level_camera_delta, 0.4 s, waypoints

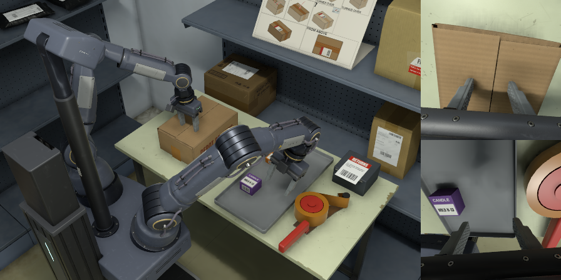R 161 1118 1046, -34 94 -8, 69 19 -70, 70. L -136 1101 1350, 4 100 4, -79 0 61, 56. Base. Camera 1218, -3 66 75, 100 5 0

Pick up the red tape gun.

R562512412483500493500 L500506501500500499500 B500500500
